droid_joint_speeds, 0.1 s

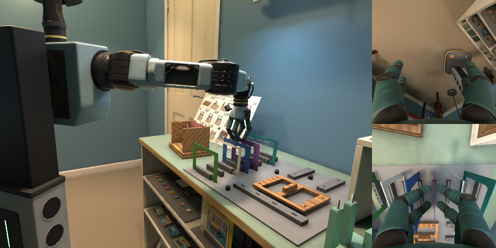R joints 75 79 -80 81 88 -85 40, 454 -520 938, 0 0 -100, 78 -62 0, 11, tips 19 -14 131, 19 13 131, -19 14 131, -19 -14 130. L joints -2 103 21 106 108 -104 111, 385 421 1133, 0 0 -100, 0 -100 0, 112, tips 19 66 131, 19 -66 131, -19 -66 131, -19 66 131. Torso joints 713. Base. Camera -534 -638 1203, 92 33 -21, 34 -94 2

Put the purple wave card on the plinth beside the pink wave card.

[0.00, 0.00, 0.00, 0.00, 0.00, 0.00, 0.00, 0.96, 0.000, 0.014, 0.000, 0.000, -0.015, 0.000, 0.000, -0.015, 0.000, 0.000, 0.012, 0.000, 0.00, 0.00, 0.00, 0.00, 0.00, 0.00, 0.00, 0.00, 0.000, 0.000, 0.000, 0.000, 0.000, 0.000, 0.000, 0.000, 0.000, 0.000, 0.000, 0.000, 0.000, 0.000, 0.000, 0.00]
